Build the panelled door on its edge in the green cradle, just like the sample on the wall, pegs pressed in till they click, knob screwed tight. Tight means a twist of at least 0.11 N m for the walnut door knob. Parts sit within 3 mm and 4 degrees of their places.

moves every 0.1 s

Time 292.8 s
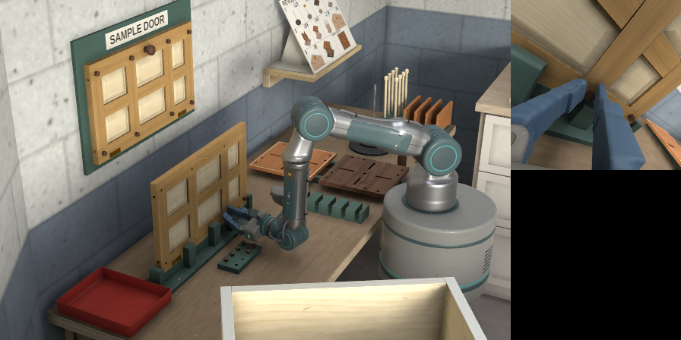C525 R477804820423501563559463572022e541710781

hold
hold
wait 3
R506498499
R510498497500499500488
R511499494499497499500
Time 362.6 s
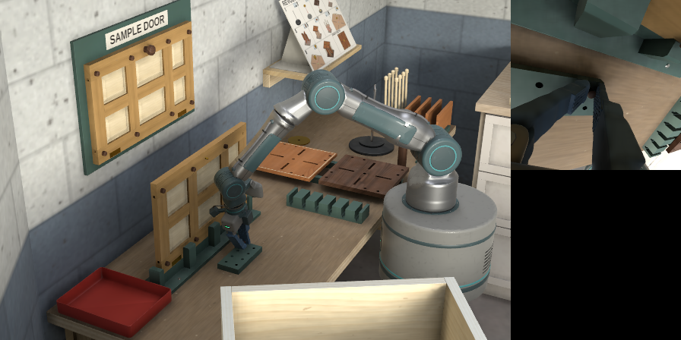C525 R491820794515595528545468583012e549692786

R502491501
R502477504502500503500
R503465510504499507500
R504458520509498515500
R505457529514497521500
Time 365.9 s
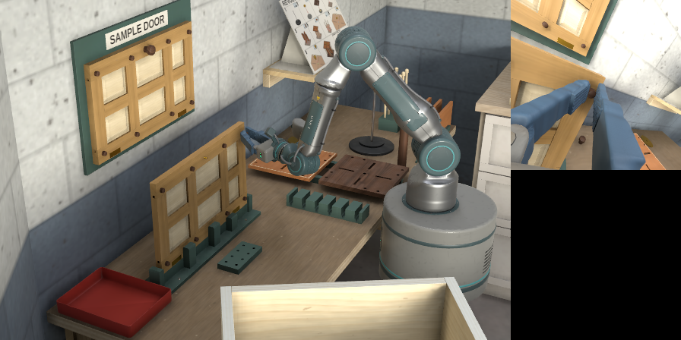C525 R492747846433492574574484566012e571665799

R491499506
R492499506
R493499505
R494499504
R497499503
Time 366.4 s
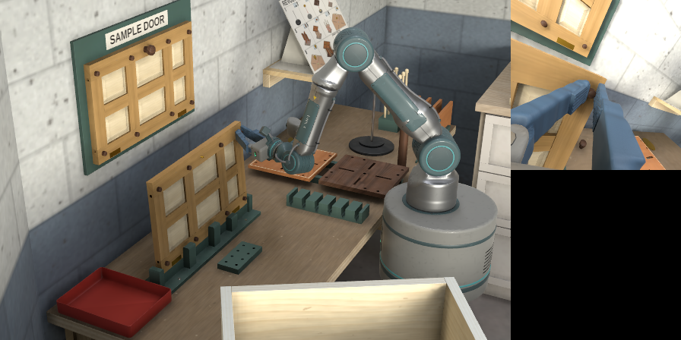C525 R488747848433492574574484566012e570666800

hold
hold
R501499501500501500510
R504499500500501500506
R503499500
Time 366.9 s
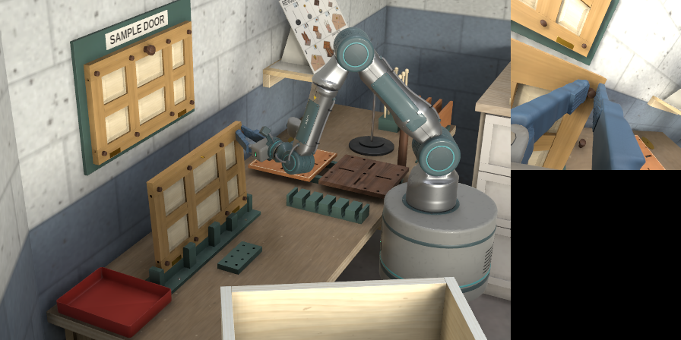C525 R489747848433492574574484565017e570666800

hold
hold
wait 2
R505498498
R510498496
R515498494
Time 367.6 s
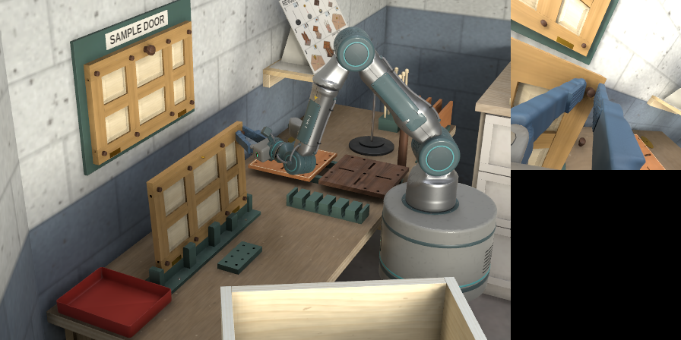C525 R490747847433492574574484565018e571665799

R517499493500500501488
R517499492500499501500
R515499492499497500500
R508499494499492498500
R501499495499486497500
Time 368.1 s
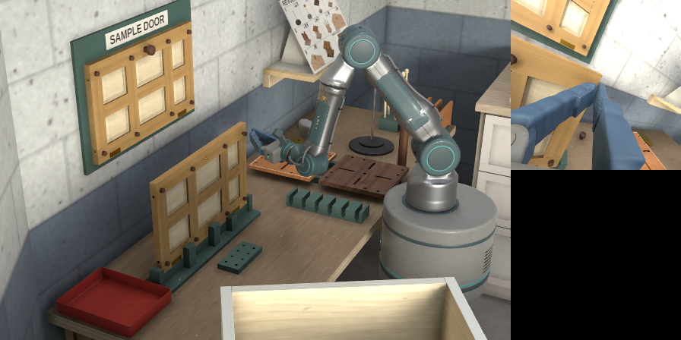C525 R497747842429493570570484569002e574662798

R498501495498482497500
R498500495498482497500
R496500497498486497500
R494499499499490498500
R492500502
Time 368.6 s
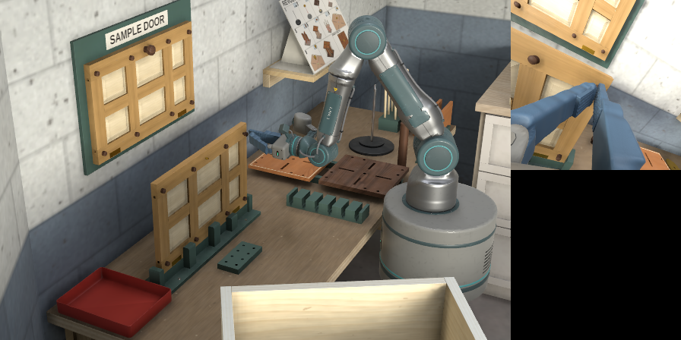C525 R494747840413499549548483586002e580658806

R491499505500498499500
R490499506
R491498506
R491499505
R492499505
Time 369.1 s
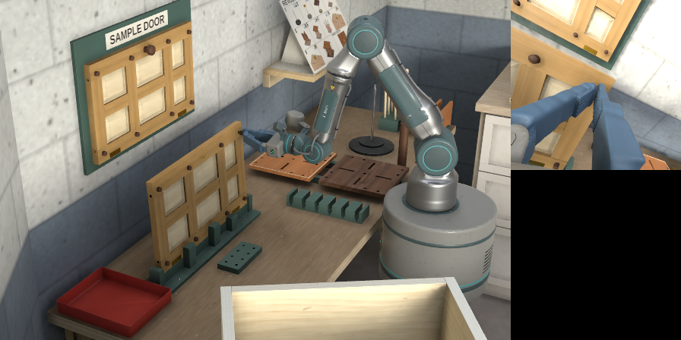C525 R489747843412499547547482587002e579659808

R492499505
R491499506
hold
hold
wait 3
R500499501
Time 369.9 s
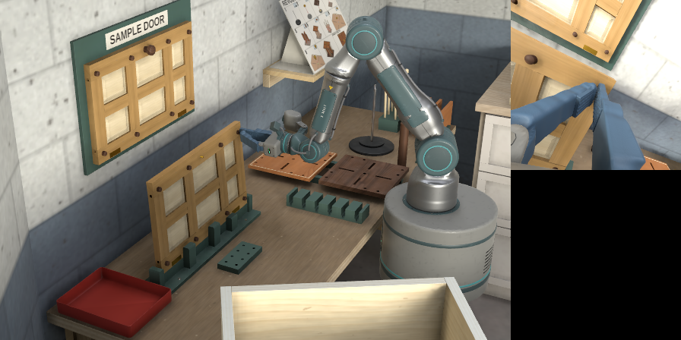C525 R487747844412499547547482587002e578660809

R504499499
R508499496
R514499494
R522498489
R527495487499501500540
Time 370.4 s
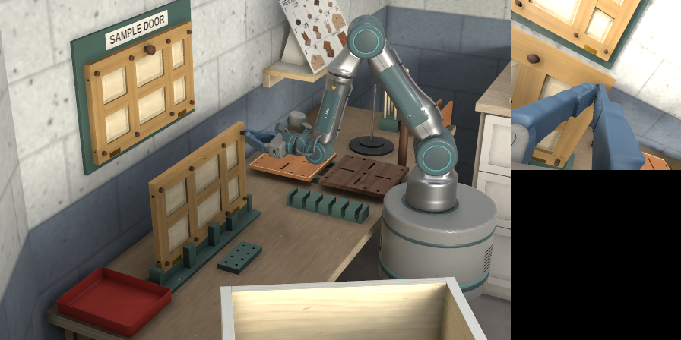C525 R493748841412500547547483587002e580658807

R521481494494505499500
R513466504487510498500
R505455514482515497500
R498452520480516495500
R492458526479516495500
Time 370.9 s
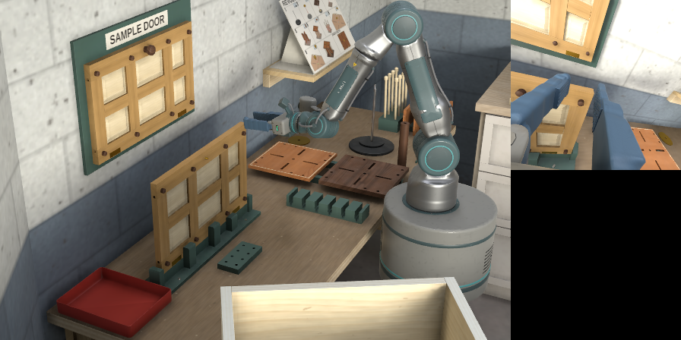C525 R498731844423516562562500578042e606646802

R490467532480515496500
R488478537481514496500
R487487539481514496500
R486504541480515496500
R486522542478517495500
